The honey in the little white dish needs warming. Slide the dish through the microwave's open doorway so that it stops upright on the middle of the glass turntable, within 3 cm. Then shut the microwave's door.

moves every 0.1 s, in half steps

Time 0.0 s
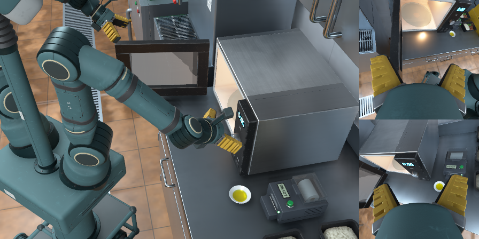C545 R536707447561556556554522419087e440627428 L451701568574564482485490402087e355633529

hold
R500504500498500501500
R501508502496500505500
R501518506488500511500
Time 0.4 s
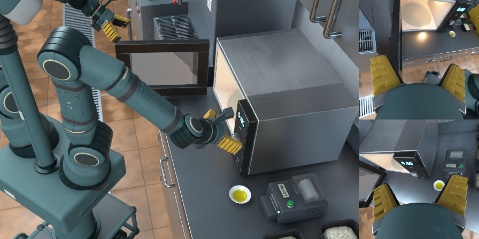C545 R536709447560558555554522419087e441627428 L451701568574564482485490402087e355633529

R500530509482500517500
R501542511477502521500
R502552512472504524500
R507568512471506527500
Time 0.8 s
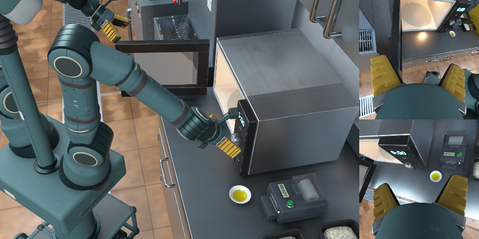C545 R536718450550575543550515415087e445627430 L451701568574564482486490402087e355633529

R510584510473508526500
R515600508476512522500
R518608504480516518500
R515586503488514511500
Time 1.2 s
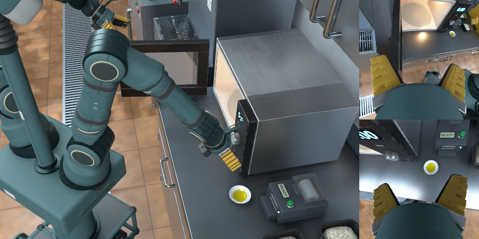C545 R539738451541587526540509409087e463630430 L451701568574564482486490402087e355633529

R509552500496510505500
R504524498498506501500
R502518499497504499500
R504520500
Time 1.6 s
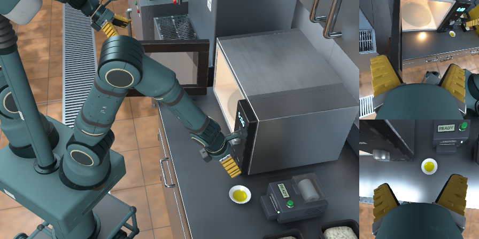C545 R541744451541588523536507407087e471633428 L451701568575564482486490402087e355633529

R504520500500504500500
R504518498500504500500
R504518500
R504520500499504498500
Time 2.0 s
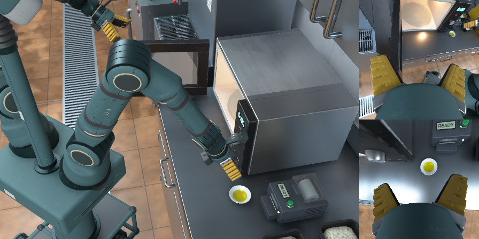C545 R542748451541588522534507406087e475635427 L451701568574564482485490402087e355633529

R504522500
R502522499500504500500e519516476
R504522498e519520460
R506532494500506496500
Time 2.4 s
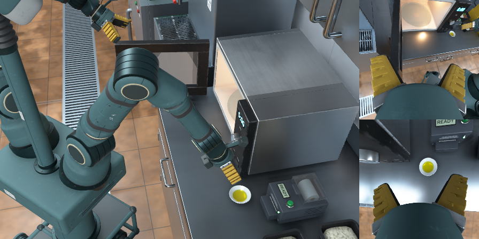C545 R542753451542588520532506405087e479638423 L451701568574564482485490402087e355633529

R511546496501510493500
R518552495501512490500e549568410
R519556497502512487500e551574427
R518568495503512480500e558596423
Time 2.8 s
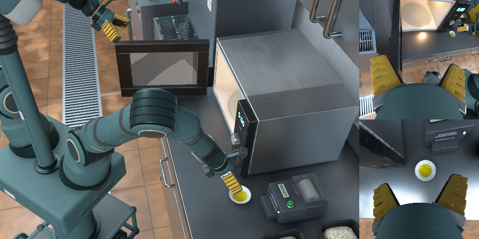C545 R545764450550585517524505403087e488651406 L451701568574564482485490402087e355633529

R519580492503514471500e562620418
R519574492503512464500e554632418
R514556497504508461500e537632425
R507534496504504461500e517616436
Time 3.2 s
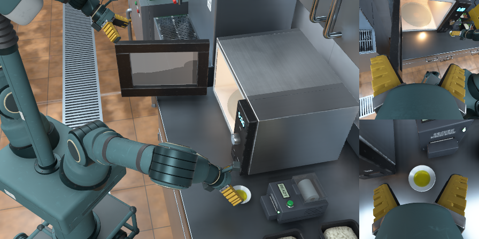C545 R549777449570570515518503402087e499677390 L451701568574564482485490402087e355633529

R504518498504500461500e507596451
R502510499502500467500e502578462
R500506500502498474500e498560471
R500502500502498483500
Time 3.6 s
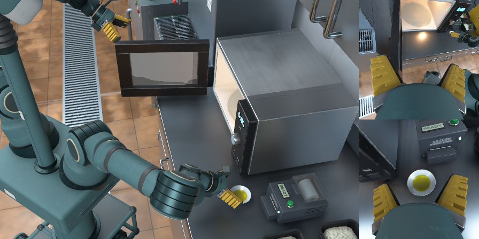C545 R549779448583553517519500402087e499693382 L451701568574564482485490402087e355633529

R500500500500498488500
hold
R500502500
hold
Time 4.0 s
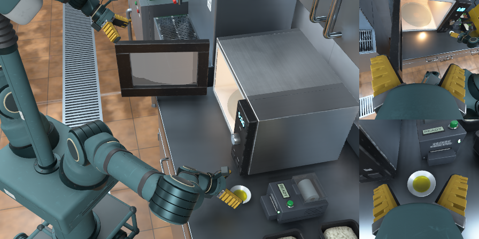C545 R549779448585550517520500402087e499696380 L451701568574564482485490402087e355633529

hold
hold
R504508500
R510514501
R520524503
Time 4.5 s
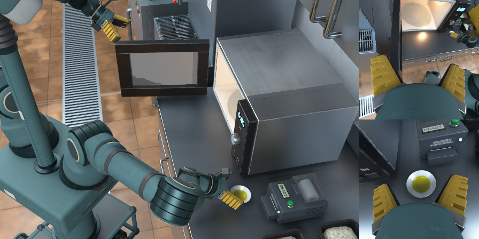C545 R550781448585550517520500402087e500697380 L451701568574564482485490402087e355633529

R525530504
R524532503
R520528503
R515520503
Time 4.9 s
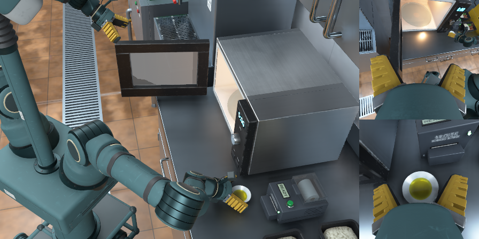C545 R555787449585550517520500402087e502703381 L451701568574564482485490402087e355633529

R510512501
R504506500
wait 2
R500500500500500500473
hold
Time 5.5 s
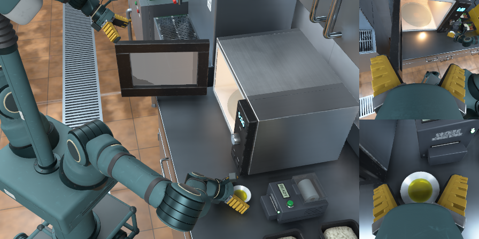C545 R556789449585550517520500402087e503705382 L451701568574564482485490402087e355633529

hold
hold
hold
hold
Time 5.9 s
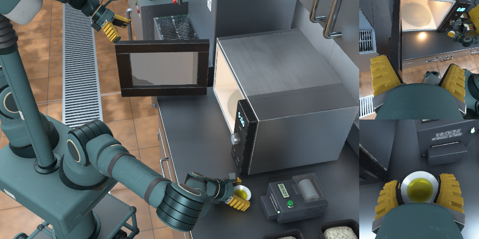C545 R556789449585550517520500402066e503705382 L451701568574564482485490402087e355633529

hold
hold
hold
R497490499
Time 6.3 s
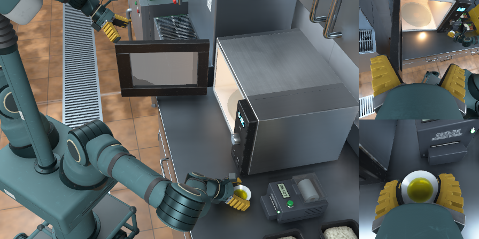C545 R556789449585550517520500402065e503705382 L451701568574564482485490402087e355633529

R495480498
R490462499
R485448497
R483440498
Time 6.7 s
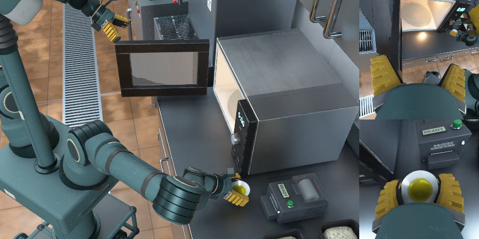C545 R554780449585550517520500402065e501698381 L451701568574564482485490402087e355633529

R483444498
R487456498
R493472499
R497488499
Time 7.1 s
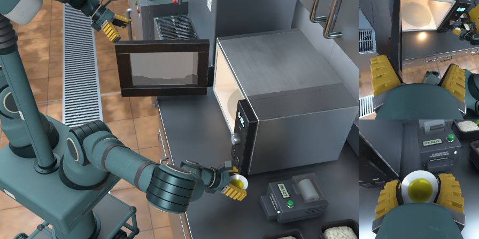C545 R552772448585550517520500402065e498688382 L451701568574564482485490402087e355633529

hold
hold
hold
hold
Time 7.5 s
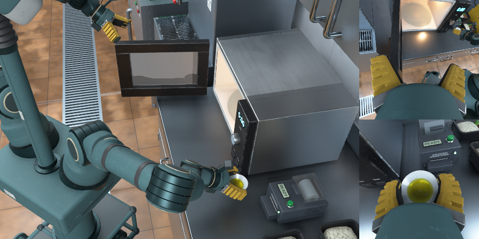C545 R551772448585550517520500402065e497687382 L451701568574564482485490402087e355633529

hold
hold
R496500509500504500500
R490500519500506500500
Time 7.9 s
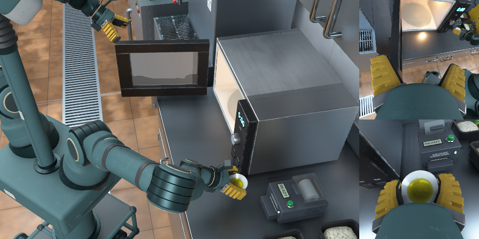C545 R551772449585550516519500402065e498688382 L451701568574564482485490402087e355633529

R480500538500512500500
R472500554500516500500
R466500575500518500500
R463502591500520500500
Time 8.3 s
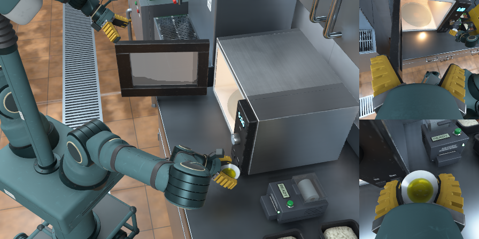C545 R546772459586550508509500400065e507695389 L451701567574564482486490402087e355633529

R463502600500518500500
R468502604500516500500
R472500608500514500500
R478500610500512500500
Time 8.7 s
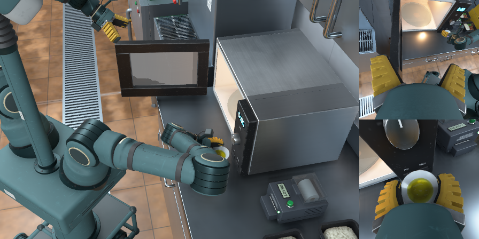C545 R539772481587550498498500400065e522710410 L451701567574564482486490402087e355633529

R486502608500510500500
R491502609500510500500e531532629
R501502611500508500500e521492639
R510500611500506500500e511458637
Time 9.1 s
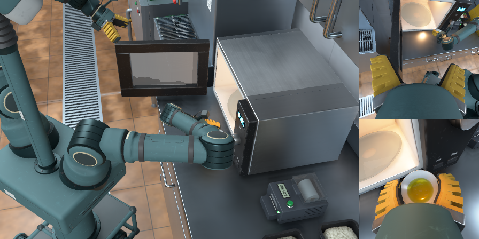C545 R538773503586550492491500400065e529716436 L451701567574564482486490402087e355633529

R522500604500506500500e500446625
R532498601500506500500e491464609
R545498599501504502500e489490588
R555500593501504502500
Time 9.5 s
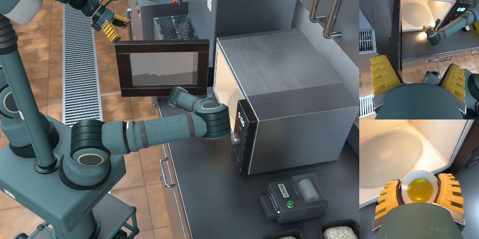C545 R544773524586550488486500401065e528710460 L451701568574564482486490402087e355633529

R569500581
R580502575500502500500
R587502564
R593500554500500500500
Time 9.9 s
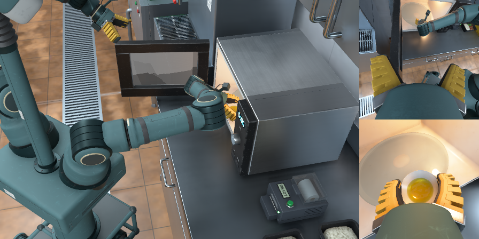C545 R562773542585550485483499401065e525713471 L451701568574564482486490402087e355632529

R599500544500500500500
R600500537
R598502529502500499500
R587502518
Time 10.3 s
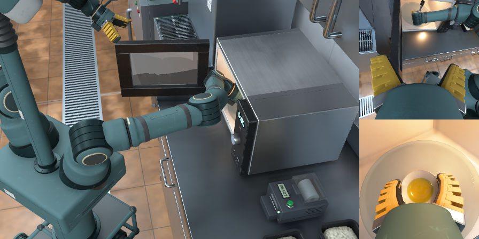C545 R582773549585550485482500402065e523717479 L451701568574564482486490402087e355632529

R570506512
R551510506
R530514502
R519514497
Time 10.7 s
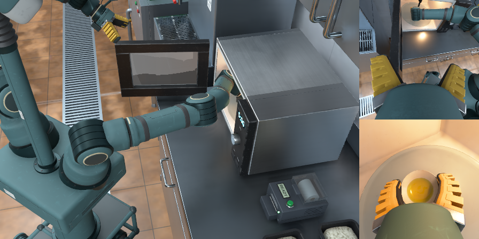C545 R591775551585550485483500402065e520721484 L451701568574564482486490402087e355632529

hold
hold
hold
R502502499
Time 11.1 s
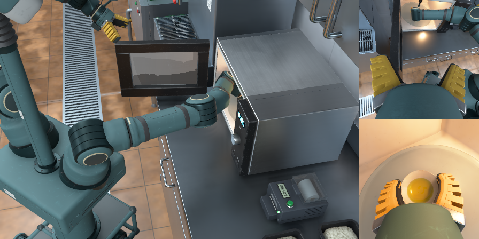C545 R591776550585550485483500401065e520722484 L451701568574564482485490402087e355632529

hold
hold
R500502500500500500517
hold
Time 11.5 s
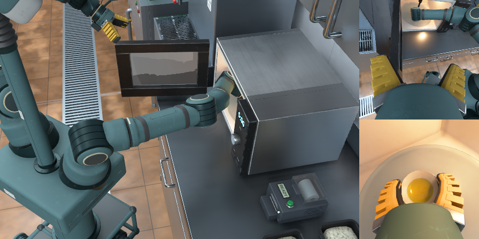C545 R591776550585550485483500401064e520722484 L451701568574564482485490402087e355632529

hold
hold
hold
hold
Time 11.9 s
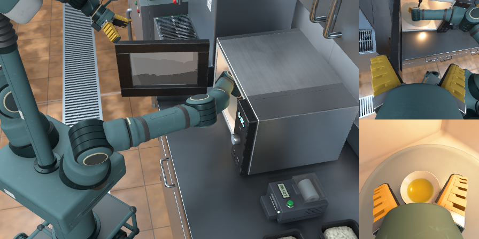C545 R591776550585550485483500401087e520722484 L451701568574564482485490402087e355632529

R499498498
R489492501
R475486504
R447484511
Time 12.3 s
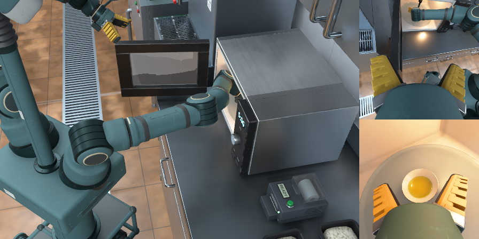C545 R588774551585550485483500401087e521721483 L451701568574564482485490402087e355632529

R421488514e504484495
R399490516499500498500e503488496
R392492511499498494500
R398488496498496483500
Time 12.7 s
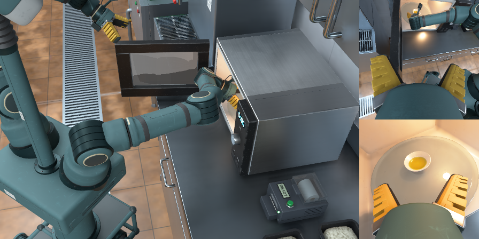C545 R570772553586548486484500401087e522717482 L451701568574564482485490402087e355633529

R409482475496492475500 L501500502500500500460
R415472453496490484500 L501504506501500502460
R423462435498492501500 L502506512503502505460
R429454425501494515500 L505512527505502509500
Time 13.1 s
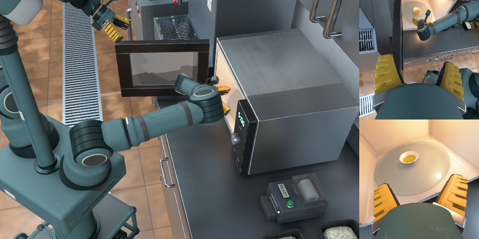C545 R550766543591541492491500400087e524710475 L451702570573566482485491402067e356633530

R438452415501496527500 L507518542505504513460
R448454410501496536500e515444394 L509524559507506517460
R455454404501494540500e507440380 L511526571509506520460
R464456401502492538500e498442371 L512522576509504520500
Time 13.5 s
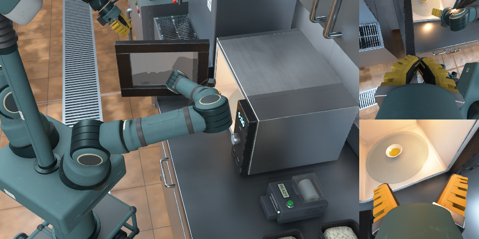C545 R541757527581559496495500400087e527698454 L453706580565574483482493402000e364636536

R472458394500488537500 L510518581508502519500
R482464391500486534500 L508518582508500514500
R489468388498484530500e454438352 L509524579508498511500
R497474386497480524500e439446351 L514540563507490508500
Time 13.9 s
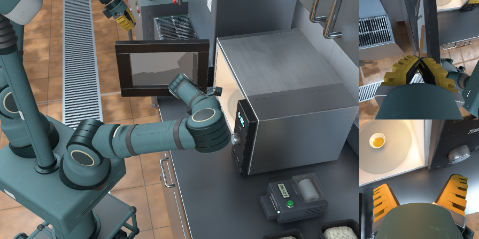C545 R536749502563577504507500400087e521685425 L455711599555582488483497402000e374641544

R503478389497478520500e427454358 L518556545506484503500
R510484390499476514500e415464362 L519564519504482500500
R517486388500474509500e405476367 L516564500503482496500
R519492401500474504500e411490387 L514554488503484496500
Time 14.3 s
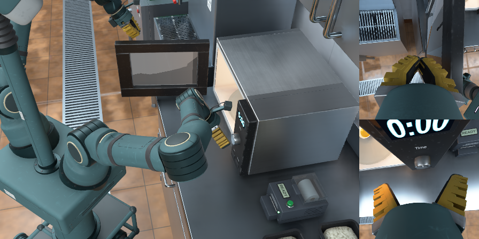C545 R538745479555583514524500403087e505677397 L459724602556583496495499400000e380645549

R518494415498478501500 L511546487503486496500
R512496443500484500500 L509530491
R509498466500490500500 L504520495502494499500
R504498482 L502508499
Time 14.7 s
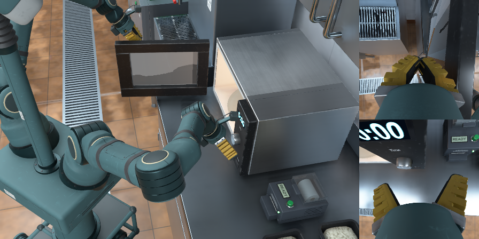C545 R540745469553583519534500406087e492677383 L460729601557582500500500400000e381646549

R502500495
hold
hold
L500500491
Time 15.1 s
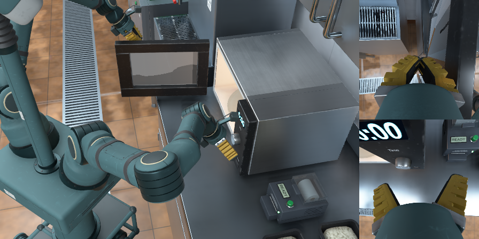C545 R541745468553583519534500406087e491677382 L460730600557582501501500400000e381646549

L499500478
L499498457
L500498436
L503496414499500498500
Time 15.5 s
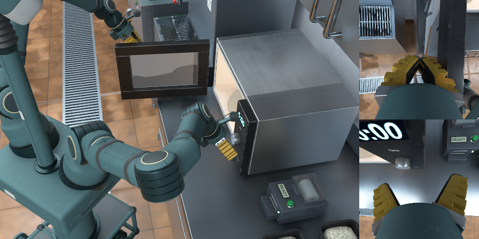C545 R541745468553583519534500406087e491677383 L460729590558582501501500400000e379643546

L506494399
L513492390499500498500
L522492386
L532494387501502497500
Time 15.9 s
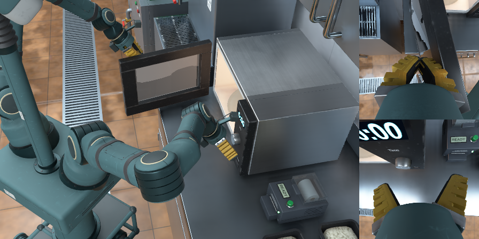C545 R541745468553583519534500406087e491677383 L464728568559581501501500400000e376637537

L540494394
R500500500 L550494395499500498500
L559494399499500498500
L566494405
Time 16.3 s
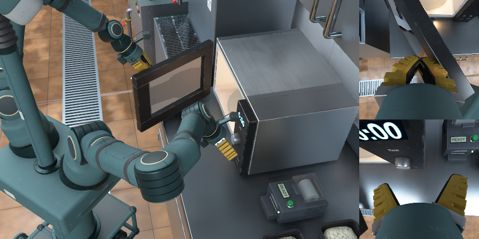C545 R541745468553583519534500406087e491677383 L474727547560580501501500400000e382634528

L574494410501500497500
L581494419500500496500
L587496425
L595498432
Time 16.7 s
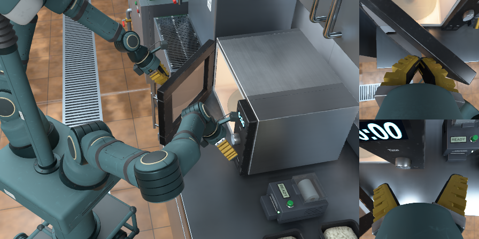C545 R541745468553583519534500406087e491677383 L492726530561579500500500400000e395634517

L597498440501500497500
L598500449
L594500460
L589500472499500498500
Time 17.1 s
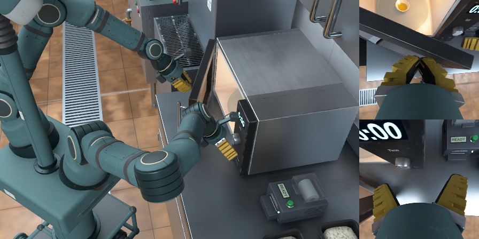C545 R541745468553583519534500406087e491677383 L512726520562579501501500400000e411640505

L584498479500500496500
L579500486
L570500491e547538490
L564500497e543536495
